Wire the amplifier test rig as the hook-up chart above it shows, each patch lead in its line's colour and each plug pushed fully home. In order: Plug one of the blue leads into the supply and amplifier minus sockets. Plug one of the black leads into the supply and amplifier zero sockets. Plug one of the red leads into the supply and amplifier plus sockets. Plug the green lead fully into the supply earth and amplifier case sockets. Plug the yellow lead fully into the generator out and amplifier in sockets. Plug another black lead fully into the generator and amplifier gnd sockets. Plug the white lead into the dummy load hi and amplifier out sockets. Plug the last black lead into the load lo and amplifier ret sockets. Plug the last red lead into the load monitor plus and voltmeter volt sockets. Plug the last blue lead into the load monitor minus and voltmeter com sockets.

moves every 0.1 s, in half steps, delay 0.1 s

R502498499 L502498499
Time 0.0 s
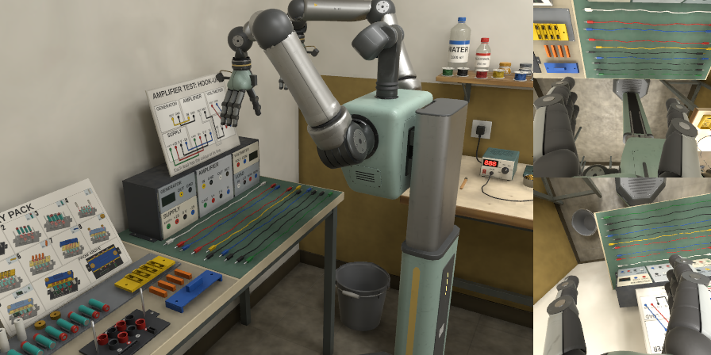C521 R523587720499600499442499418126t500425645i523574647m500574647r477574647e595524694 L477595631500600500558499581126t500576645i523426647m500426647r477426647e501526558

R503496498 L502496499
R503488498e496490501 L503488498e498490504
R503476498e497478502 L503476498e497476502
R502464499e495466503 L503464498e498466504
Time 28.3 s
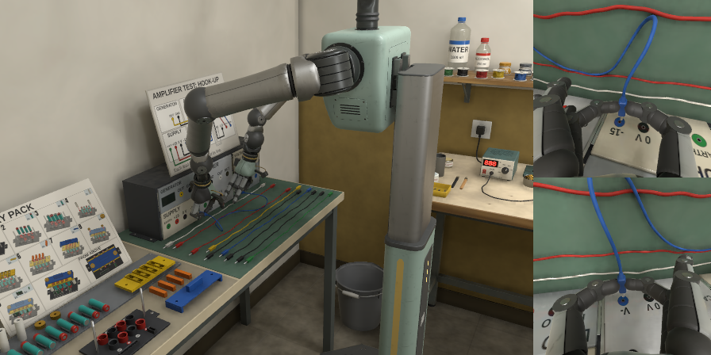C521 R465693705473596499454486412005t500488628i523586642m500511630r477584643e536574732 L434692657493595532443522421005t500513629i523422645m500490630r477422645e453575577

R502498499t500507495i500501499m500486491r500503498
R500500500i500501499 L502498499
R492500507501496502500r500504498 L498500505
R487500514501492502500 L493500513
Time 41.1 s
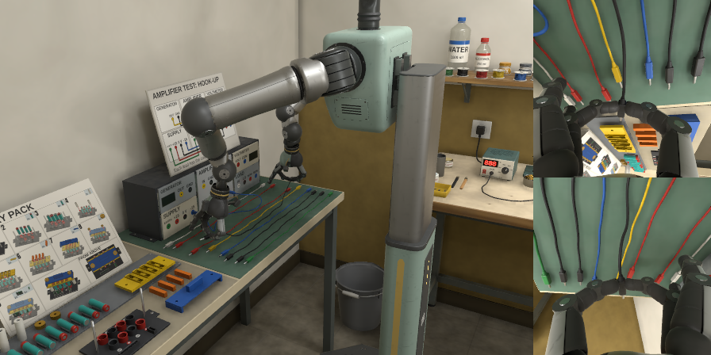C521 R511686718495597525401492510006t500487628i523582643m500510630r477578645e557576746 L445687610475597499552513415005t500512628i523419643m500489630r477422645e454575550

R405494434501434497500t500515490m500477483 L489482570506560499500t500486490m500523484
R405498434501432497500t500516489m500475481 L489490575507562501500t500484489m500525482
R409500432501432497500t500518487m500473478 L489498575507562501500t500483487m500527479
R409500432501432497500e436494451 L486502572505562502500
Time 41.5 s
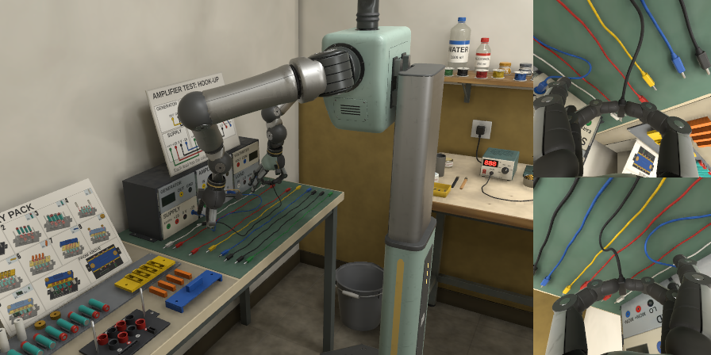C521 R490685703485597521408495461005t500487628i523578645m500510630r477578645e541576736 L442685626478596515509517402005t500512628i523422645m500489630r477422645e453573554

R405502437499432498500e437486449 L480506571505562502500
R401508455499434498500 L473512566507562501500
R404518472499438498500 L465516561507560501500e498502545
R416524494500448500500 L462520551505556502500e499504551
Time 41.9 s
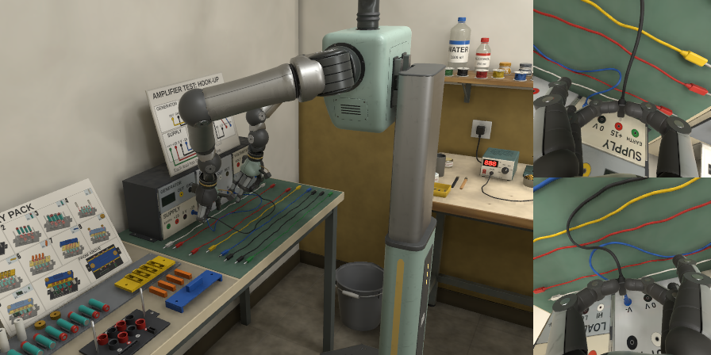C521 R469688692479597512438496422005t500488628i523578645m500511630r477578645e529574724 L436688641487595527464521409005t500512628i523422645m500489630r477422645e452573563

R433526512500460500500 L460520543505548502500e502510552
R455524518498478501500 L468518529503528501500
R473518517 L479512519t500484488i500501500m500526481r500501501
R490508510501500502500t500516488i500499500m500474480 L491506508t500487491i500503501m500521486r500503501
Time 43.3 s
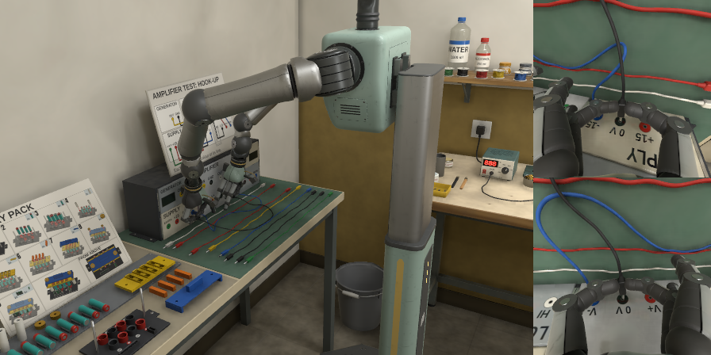C521 R456694695477597508454496411006t500487629i523576645m500510630r477576645e525577718 L427693648493595532444523421005t500512628i523423645m500489630r477423645e453575571

hold
R499500503500502500500i500501500r500501500 L500500504
R496502505500504500500 L495504507
R494504506 L493506508
R494504506 L493504508
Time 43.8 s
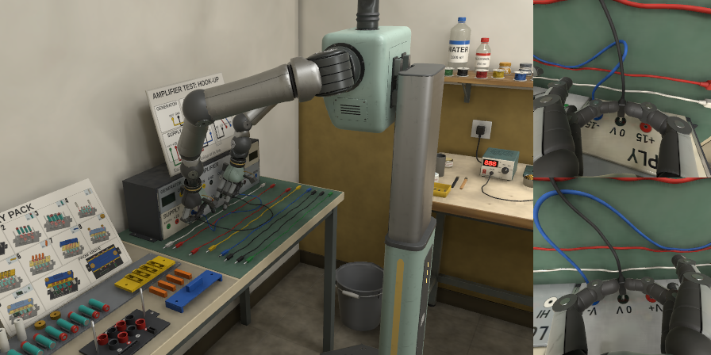C521 R455694696477597508452496412006t500487629i523577645m500510630r477577645e525578717 L427693650493595532444523421005t500512628i523423645m500489630r477423645e453576573

R492504507 L493504508
R494502506 L493504508
R494500506 L492500507
R493496504 L491496505
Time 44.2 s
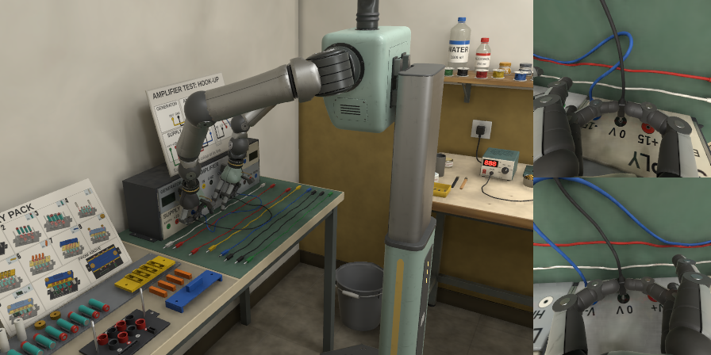C521 R453695697477597508452496412006t500487629i523577645m500510630r477577645e524579716 L424695651493595532444523421005t500512628i523423645m500489630r477423645e454577576

R492496507 L494496506
R492496507501502502500t500509494m500485490 L492496507t500490494i500499500m500516491
R494498506t500511493m500482488 Lt500488492m500519488
Rt500513492m500479485 Lt500487491m500521486
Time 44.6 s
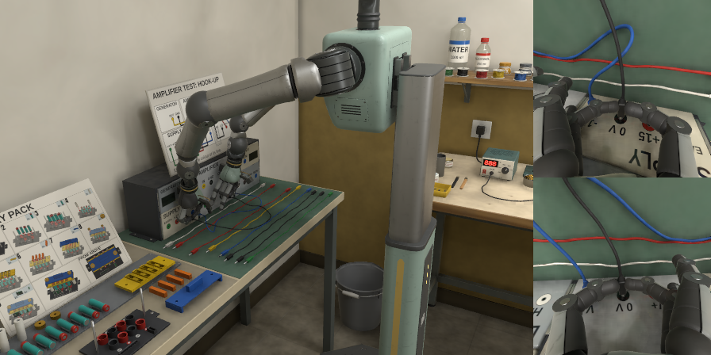C521 R452695698477597509451496413006t500487628i523577645m500510630r477577645e524579715 L423694652493595532444523421005t500512628i523422645m500489630r477423645e454578577

Rt500514491m500477483 Lt500485489m500524483
Rt500516489m500474480 L499498503t500484488m500526481
Rt500513491m500479485 Lt500487491m500522486
R499498503t500505498m500492496 Lt500495497m500508496
R498498504t500499500m500500501 L498498504t500501500m500501500
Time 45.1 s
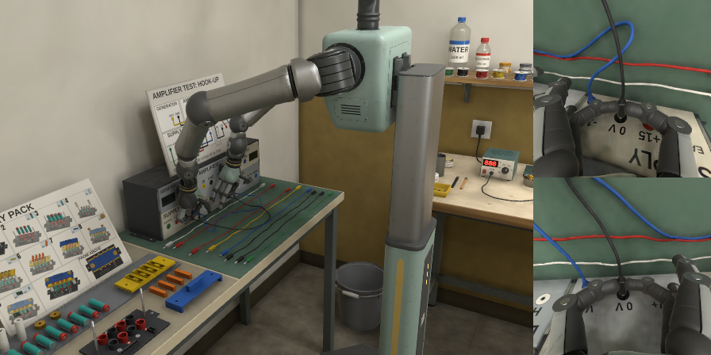C521 R452695698477597509451496413005t500487628i523577645m500510630r477577645e524579715 L423694652493595532444523421005t500512628i523422645m500489630r477423645e454578577

Rm500501500 Lm500499500
R499498503t500499500 L499498503t500501500
Rt500499500m500501499 L502498499t500501500m500499500
R504498500t500498500m500501499 L503498498t500502500i500498499m500499499r500498499
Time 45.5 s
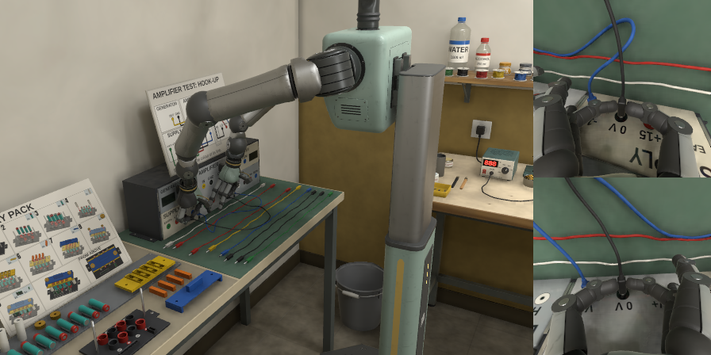C521 R451695698477597509452496413009t500486629i523577645m500512631r477578645e523579715 L422694653493594532444523421008t500513628i523422645m500487631r477423645e454578577

R505498502500500500500 L505498497t500502500
R506498499t500497500 L507498496500498500500m500499499
R511496496500504500500 L513496495500492500500
R517494490500508500500 L521494493500488500500
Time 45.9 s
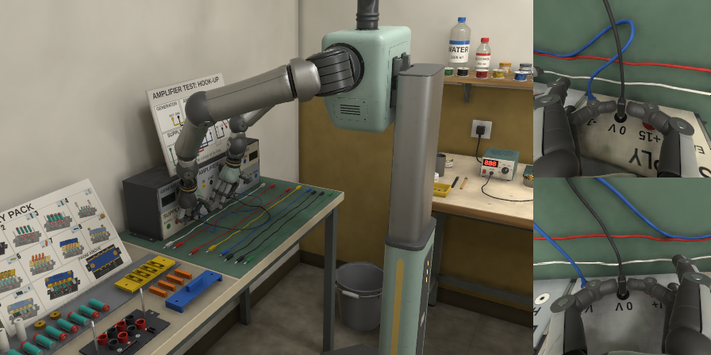C521 R452695698477597509451496413012t500484628i523577645m500513630r477578645e524579715 L423694652492594532446523419011t500515628i523421644m500486630r477421644e454577576

R520496486500508500500 L523494492500490500500i500493497r500493497
R518498487t500502500i500525484m500499500r500525484 L521496493t500499501i500477485m500501500r500476485
R513500490t500506500m500496500 L515498494t500496501m500504500
R507500496 L507500496
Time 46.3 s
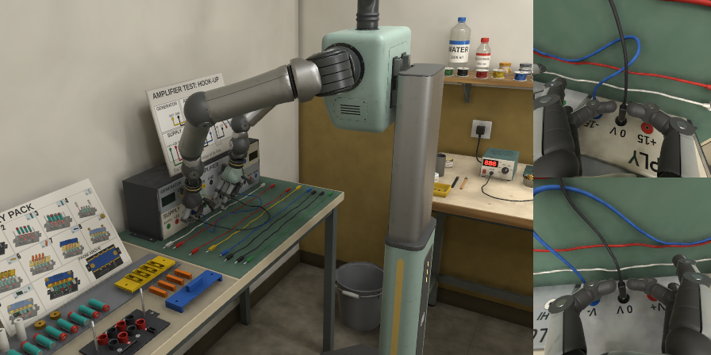C521 R455695696478597510448496415010t500485629i523594636m500513630r477595636e525579717 L427694651491594531449523417010t500514628i523403634m500486630r477403634e453577573

Rm500496500 Lt500496501m500504501
R501498502t500504500m500495500 Lt500496501m500504501
R499498503t500503500 L499498503i500499499m500505500
R498498504t500504500i500501499m500495500 L498496504t500496500m500505500
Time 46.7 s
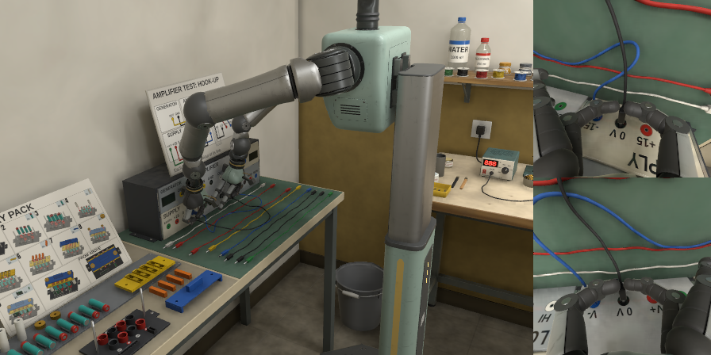C521 R455695696478597510448496415001t500489629i523602630m500508630r477602630e525579716 L427694650491594531449523417002t500510629i523398630m500490631r477398629e453577573

R493496504t500504500m500495500 L494496506t500496500m500505500
R490496506t500504500m500495500 L491494508t500496500m500505500
R487494510t500505500m500494500 L488494511t500495499m500506499
R484494512t500502498m500496497 L483494514t500498498m500503498
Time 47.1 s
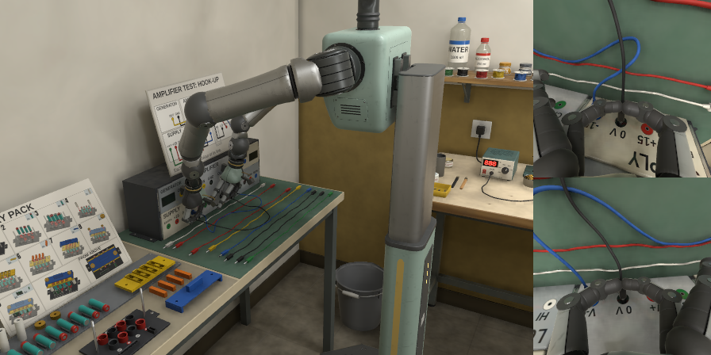C521 R454695696478597509448496415000t500491630i523602629m500506632r477602630e524580715 L426694651491595531449523417000t500508630i523398629m500493632r477397629e454578574

R478494515t500505496i500496504m500491494r500498502 L479494516t500495496i500503502m500508495r500502501
R476494518t500509494i500494505m500487491r500494505 L478492517t500492494i500506505m500512492r500505504
Ri500494505m500486491r500492506 L483494514t500491494i500506505m500513491r500506505
R482494513i500494505r500493506 Li500506505r500506505
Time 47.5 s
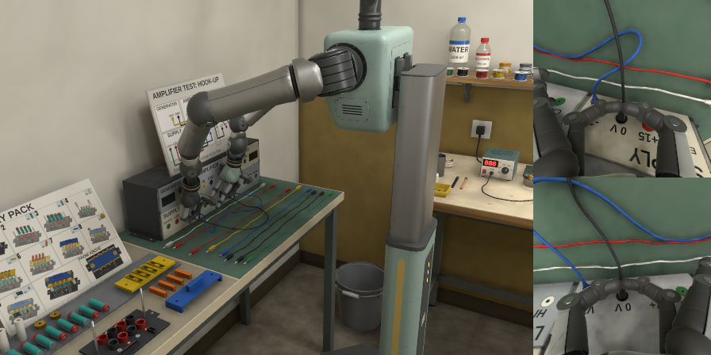C521 R453694697479597509448497415000t500491630i523598633m500505632r477597634e523580714 L425693652492595531449522417000t500508630i523402633m500494631r477401632e454578576

Ri500494505r500494505 Li500506505r500506505
Ri500493505r500493504 Li500507505r500506505
R484492512m500487492 L487492514m500513492r500505504
R496484505502504503500t500505496i500500499m500492494r500502498e499484507 L497484506501492502500t500495496i500501500m500508494r500501500e496486498
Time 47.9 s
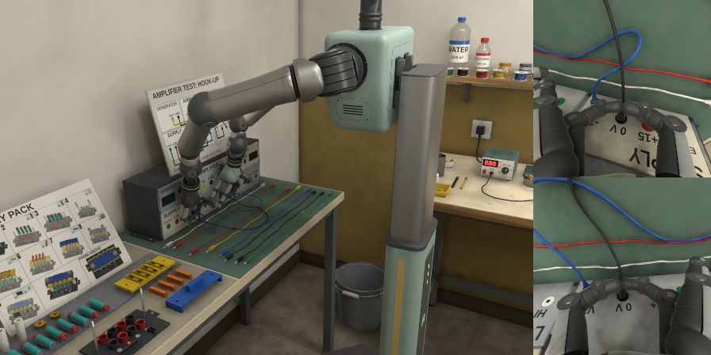C521 R453694697479597509448497415000t500491630i523591638m500505632r477590639e523580714 L425693652492595531449522417000t500508630i523408638m500494631r477407637e454578576

R515474494502512503500t500498498i500508494m500502497r500513490e504478519 L511474496500480500500t500503498i500492494m500498497r500496496e493480483
R547462485499530503500t500493499i500512491m500509499r500514490e516480532 L530468483498464501500t500508500i500488491m500492499r500491493e492482470
R579456478498548501500t500491501i500510492m500511501e525486541 L548466466496450500500t500509501i500489492m500490501r500489491e494488464
R596456494499558503500t500493501m500508501r500505496e532494544 L551466455496442500500t500507500r500489491e497492470
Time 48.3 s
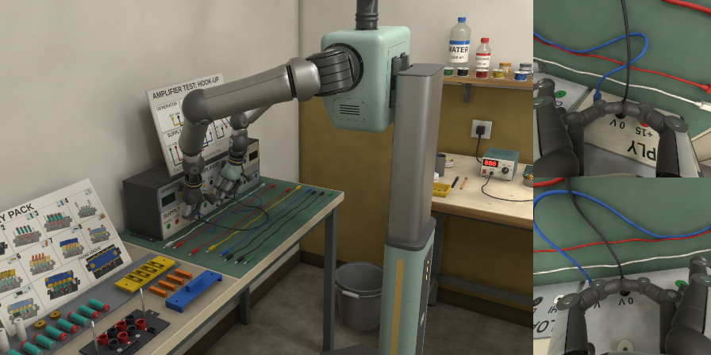C521 R459689695479597513435496424003t500488629i523599632m500509630r477596635e526576721 L428689650486595527467521408003t500512629i523401632m500491630r477406636e452574570

R602468518501562502500i500502498r500504496e540502546 L543470450495442498500e500500475
R596482544501564502500r500504496e547506547 L531478446495440498500r500496496e501504481
R588494563499564503500i500503498e551510545 L520486443494440497500i500498498m500499500r500498498
R582500573498564501500i500504496e553506546 L508492441494442497500
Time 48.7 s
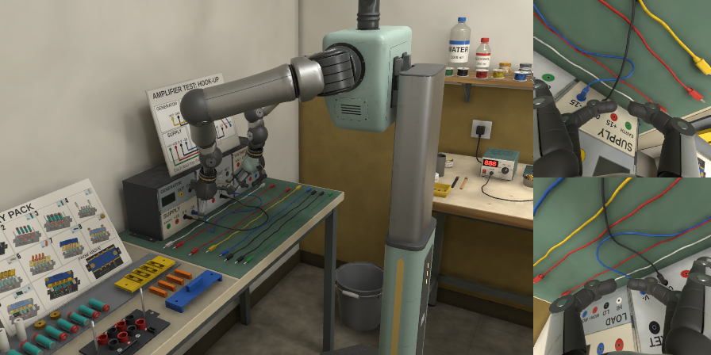C521 R480683701485597521408494462014t500483629i523600632m500515631r477601631e537576732 L436684638477596515510518402013t500517628i523399631m500486631r477398630e452574563

R583500575498566501500i500503498r500501499e553504541 L502496439493442499500t500500501
R582502573501564502500 L498502435493442499500
R582506571501564502500 L494510437495442498500
R575520568501562502500 L491522439495440498500
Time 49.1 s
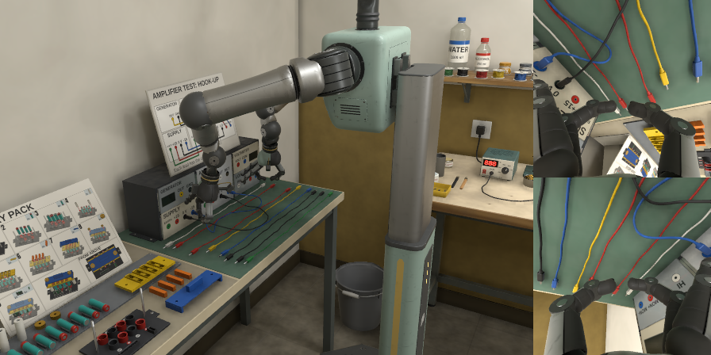C521 R497684718495597526401492510014t500483629i523603629m500515631r477602629e551577742 L436684624475597500552513415014t500517629i523399631m500485631r477398629e453576560

R566532564501558502500 L488530447493442499500
R552542556501550502500 L489540456493444499500e507526524
R534544540498538501500 L489544467496450500500
R523540528500522500500 L489538476497468499500
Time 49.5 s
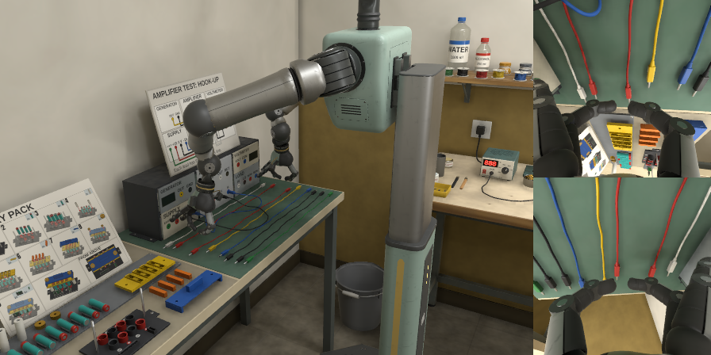C521 R510691731505597525413491548014t500483629i523602630m500515631r477602629e560582745 L433691613479597486583510444014t500517629i523399631m500485631r477398629e455582563

R513528515 L493526483
R507514505 L498512492500498500500
L502504495
hold
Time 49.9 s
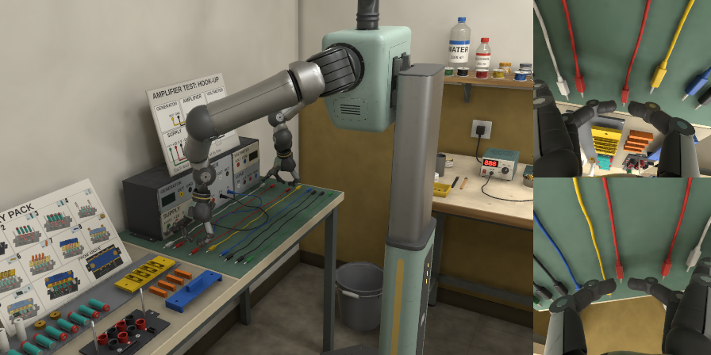C521 R512697735506597525416491554014t500483629i523602630m500515631r477602629e561584745 L432697610482597483588508453014t500517629i523399631m500485631r477398629e456584563

L502498499
hold
hold
R501498497
R500498496
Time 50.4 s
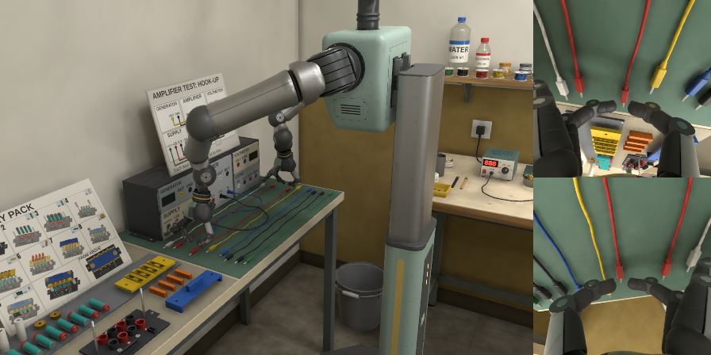C521 R512697735506597525416491554014t500483629i523602630m500515631r477602629e561584745 L432697610481597483588509453014t500517629i523399631m500485631r477398629e456584563

hold
hold
hold
R502510499498500501500e491500496 L502510499
R502522499 L501520497
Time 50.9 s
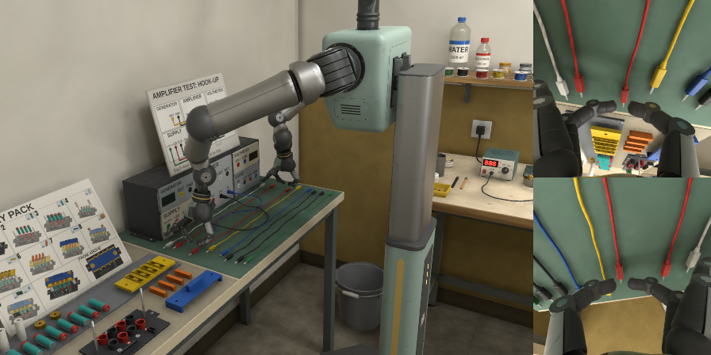C521 R512698734506597525416491554014t500483629i523602630m500515631r477602629e560584744 L432698610481597483588509453014t500517629i523399631m500485631r477398629e456585563

R501526497 L502528496
R502528499 L503530498501502502500
R502522499 L503522498
R502514499 L502512499
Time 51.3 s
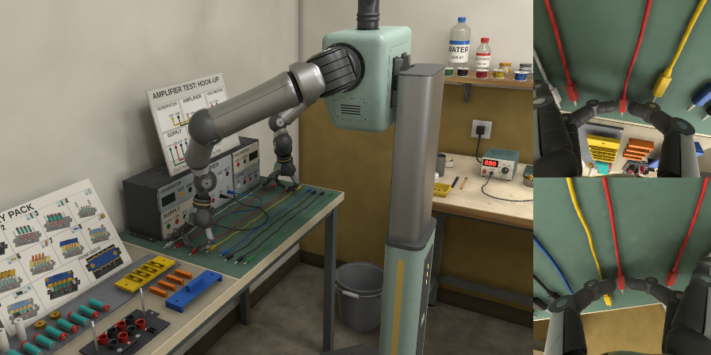C521 R512703734506597525416492554014t500483629i523602630m500515631r477602629e559587743 L432703610481597483587509452014t500517629i523399631m500485631r477398629e457588565

L502506499
R502502499
hold
Rt500501500m500498500 Lt500499501i500498498m500502500
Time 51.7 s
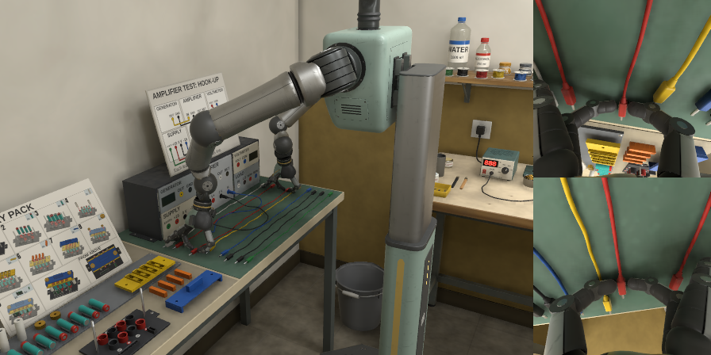C521 R512704734506597524416491554014t500484628i523602630m500515631r477602629e559587742 L432704610481597483587509452013t500516628i523399631m500485631r477398629e457588565

Rt500504501m500495500 Lt500495501m500505500
Lm500505500
Rt500504501m500495500 Lm500505500
Rt500499500m500498499 L502504499t500501500i500499499m500503498
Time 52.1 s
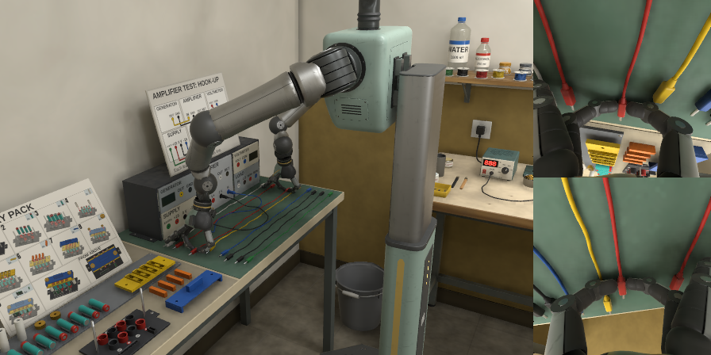C521 R512704734506597524416492554008t500486629i523602630m500512631r477602629e559587742 L432704610481597483587509452007t500513629i523399631m500488632r477398629e457588565

Rt500502499i500499500m500495497r500498502 Lt500498499i500501500m500506497r500503503
Rt500504497i500496503m500492495r500495504 Lt500496498i500504503m500509495r500506505
Rt500506497i500493506m500491495r500494505 Li500507505m500509495
Rt500505498i500494505r500494505 Li500507506r500506505
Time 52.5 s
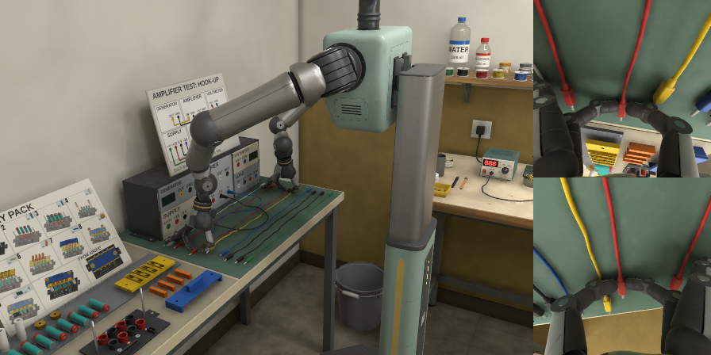C521 R512705734506597524416492554007t500486628i523597634m500510630r477600631e559587742 L432704610480597484587509452006t500513628i523402633m500489631r477401632e457588565

Ri500494504r500494505 Li500506504r500506505
Ri500494504r500493505 Li500504503r500506505
Ri500494504r500493505 Li500505504r500506505
Rt500505498i500493505r500493504 Li500507504r500505504
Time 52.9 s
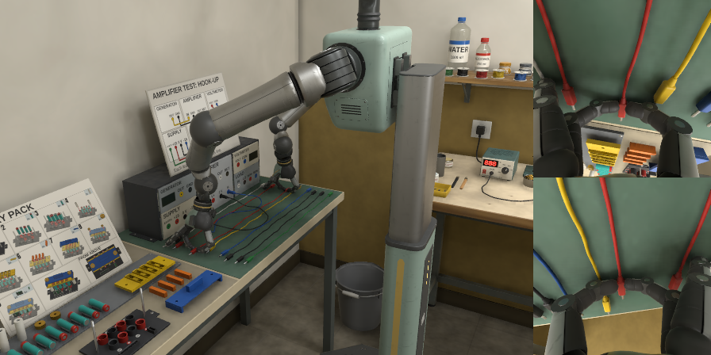C521 R512705734505597525416491554006t500486628i523595636m500510630r477592637e559587743 L432704610480597484587510452006t500513628i523406636m500489630r477407637e457588565

Rr500493504 Li500505504
Rr500493504
Rr500493504
hold
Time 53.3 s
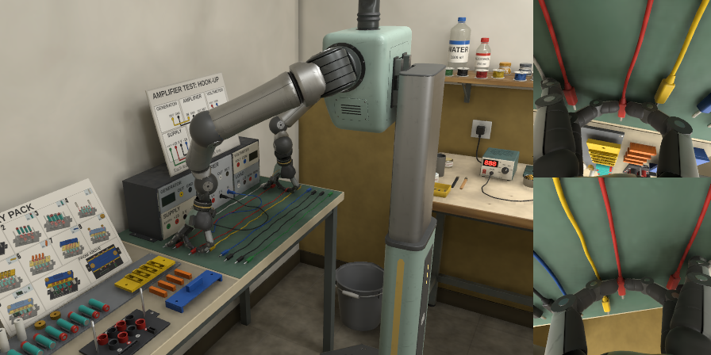C521 R512704734505597525416490554006t500486628i523594637m500510630r477587640e559587743 L431704610479597484587511452006t500513628i523408638m500489630r477412640e457588564

Rt500506497i500495503m500491495r500493504 L505504497496500498500t500495498m500510495
R505486497t500511494i500497502m500483489r500496502 L507492496496504498500t500489494i500501501m500518488r500497498
R504466495499498498500t500517489m500474480r500496502 L509476495499512498500t500484489m500526480
R493442488499482498500t500517488i500495503m500473479r500496502 L510460497502528499500t500482488i500501501m500528478r500498498
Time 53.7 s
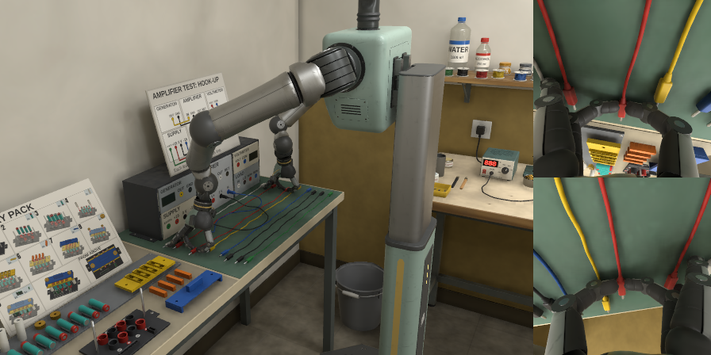C521 R512701734505597525416491553006t500487628i523591639m500510630r477582643e560586744 L432702610479597485585510448005t500513628i523409639m500490630r477411640e457587563

R485424478501464497500t500514491i500494504m500477484r500495503 L509450500504544500500t500484489i500502501m500525481r500501500e487458461
R466426457501450497500t500511494i500493504m500482489r500493503 L509450504507552501500t500488492i500503502m500521486r500502501e488454459
R445442435501442497500t500509495i500494503m500485491 L509452508507554501500t500487492
R431466419501438497500t500511493i500498501m500482488r500498501e433484471 L507456517507554501500t500485491i500499499m500524483r500497498
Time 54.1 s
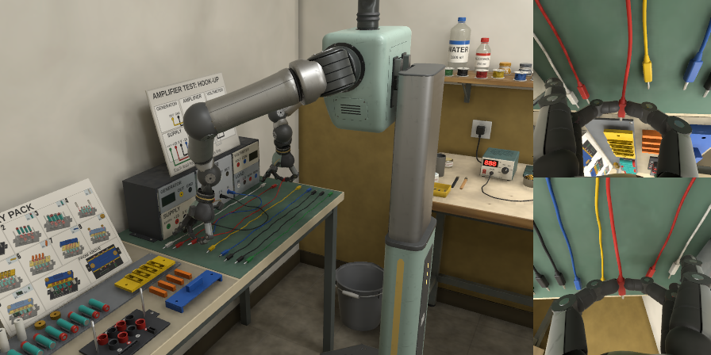C521 R505687725497597526403492521005t500487628i523583643m500510630r477576646e556578745 L434691612475597497561513422005t500512628i523414642m500490630r477416643e454578553

R427486415501438497500t500513492i500498501m500479485e426492459 L504462528507554501500t500484489m500526480
R424496414501438497500t500515490i500498501m500477482e428498453 L503472537507554501500t500482487m500528477r500495497
R426500413499438498500t500517489i500498501m500474480r500501499e433500451 L504482544507552501500
R428498412499438498500t500518487m500472477 L501492546507552501500
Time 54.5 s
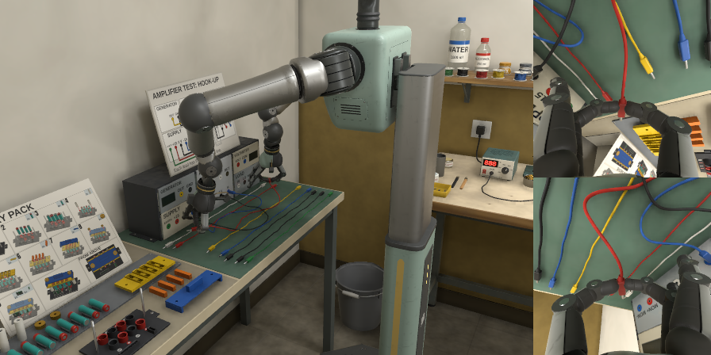C521 R488685706488597522404494474005t500487628i523581644m500510630r477577646e541577735 L434685620476596512525518405005t500512628i523416643m500489631r477414642e454572549

R427498415499440498500i500499500 L497500548507554501500i500495497
R425502416501438497500 L489506545505554502500t500483488m500528478
R423502421502440499500i500499500e442494438 L482510542506552503500
R421510437500442500500i500498501e447492438 L477512541508554502500t500482487m500528477
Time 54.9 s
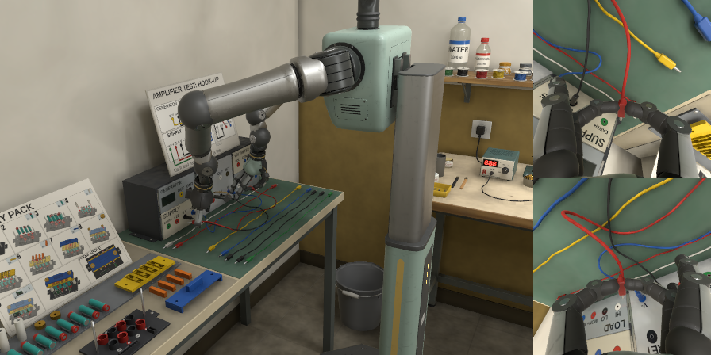C521 R471686687481597516426496433005t500487628i523580644m500510630r477577645e528577722 L432687630483595525485523404005t500512628i523412641m500489631r477412640e453572552

R419518458499446498500e459500443 L474514535507554501500t500484489m500526480
R429522487499458498500 L471516530507552501500t500486490m500524482
R442526507498470501500 L470518528507550501500t500484489m500526480e498508545
R457522517498482501500t500517488i500499500m500473478 L476516523505534502500t500482487m500528477
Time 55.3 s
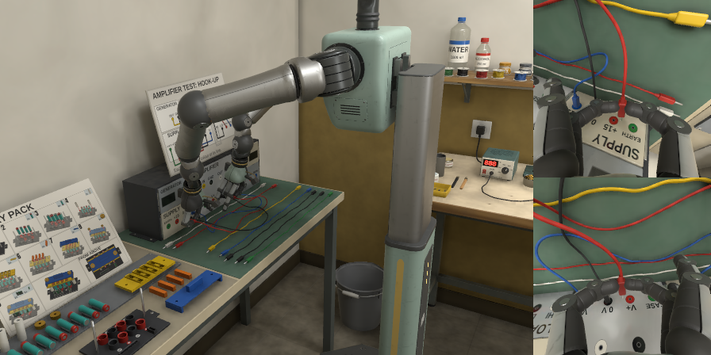C521 R454691682478597508451497413005t500487628i523578645m500510630r477577645e521578711 L425691637495593535449528419005t500512628i523412640m500489631r477412640e453573559

R473516517 L480510518
R488508511t500515490i500498500m500476482r500499501 L492506507500502500500t500485489m500526480
Rt500512493i500496501m500481487r500496502 L498500501t500488492i500502501m500521485r500502501
Rt500508495m500486491 Lt500491495m500516490
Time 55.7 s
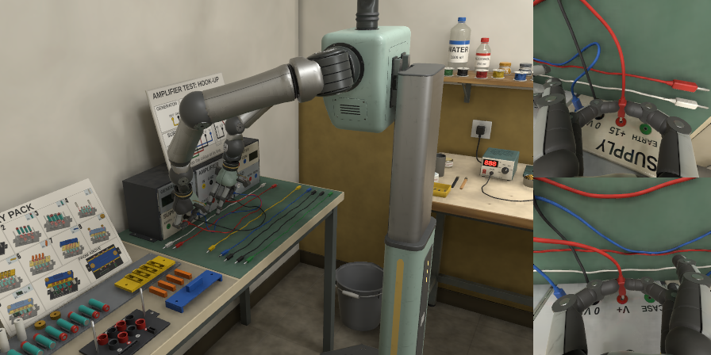C521 R450693685478597508454496411005t500487628i523577645m500510630r477577645e520580708 L422692639497593536444528422005t500512628i523412640m500489631r477412640e453575563

Ri500499501r500499500 Lt500492495i500501500m500515491r500501500
R503498501i500502500r500501499 Li500501501r500501501
Li500502501r500502501
hold
R505498502i500501499r500502500 Li500501500r500501500
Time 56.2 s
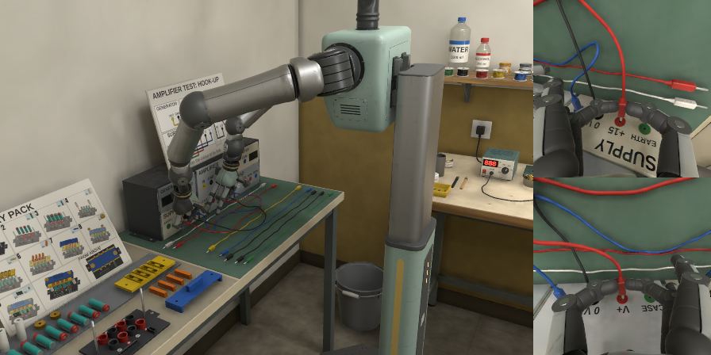C521 R450693685478597508454496412005t500487628i523577646m500510630r477576645e520580708 L422693639496593536444528422005t500513628i523415643m500490631r477415643e453575563

Li500501500r500501500
R504498502 Li500502501r500502501
Li500503502r500503502
hold
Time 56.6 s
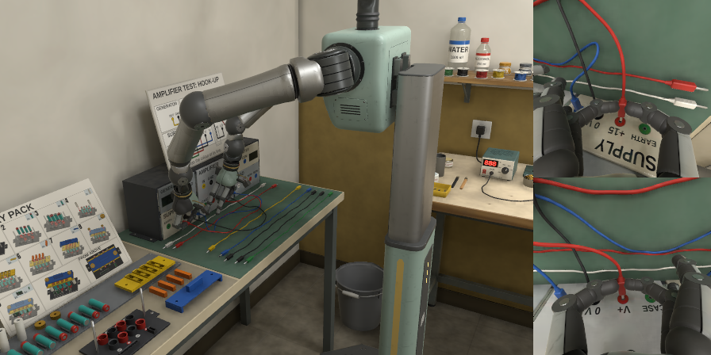C521 R450693685478597508454496412005t500487628i523577645m500510630r477578646e520580709 L422693639496593536444528422005t500513628i523417643m500490631r477417643e453575563

R503500501 L502498503
R499502503501502502500 L498500508498500501500i500500499r500500499
R493504504501504502500 L494502510
R492504507 L493504511499500503500
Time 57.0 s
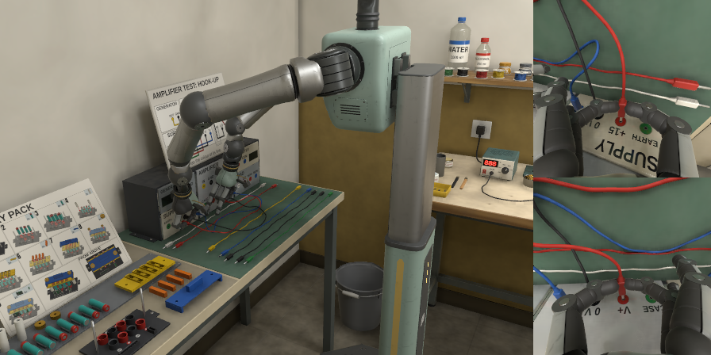C521 R449694685477597508452496412005t500487628i523577645m500510630r477577646e520580708 L421693641496593536444528422005t500513628i523419644m500490631r477419644e453575565

R492504507 L492506509i500503501r500503501
R492504507 L492506509
R494504506 L494504510
R494500506501500502500 L495500507
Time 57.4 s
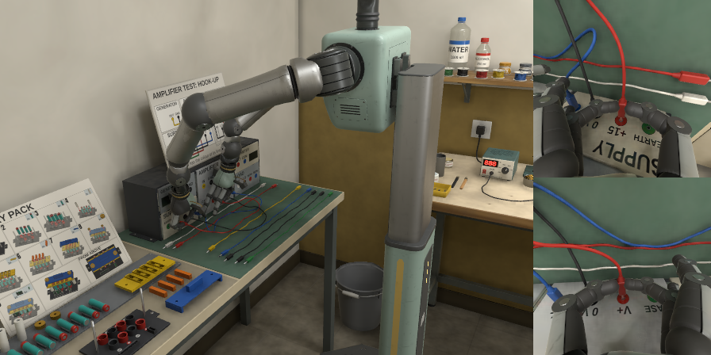C521 R447696687477597508452496412005t500487628i523577645m500510630r477577646e519582705 L418695642495593536444527422005t500513628i523421644m500490631r477421644e453577568

R494496506 L494496506
R492496507t500509495m500485490 L492494507
R493496508t500511494m500482488 L492496507t500489494m500518489
Rt500513492m500479485 Lt500487492m500521486
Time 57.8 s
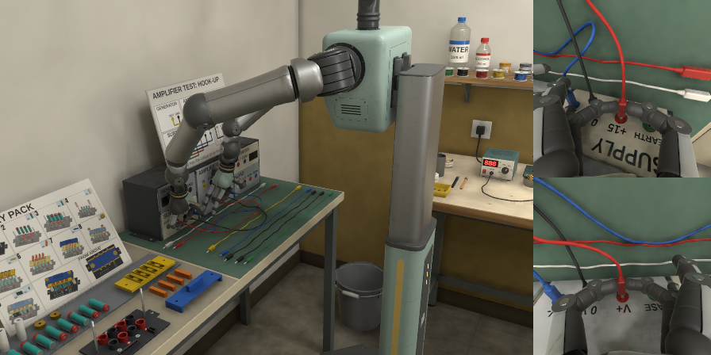C521 R446695687477597509452497412005t500487628i523577645m500510630r477577646e519582704 L417694643495593536444527422005t500512628i523422645m500490631r477422645e453578569

Rt500515490m500477482 Lt500486491m500523484
R494498506t500517489m500474480 Lt500484490m500526481
Rt500518487m500472477 Lt500482488m500528478
Lt500482487m500529477
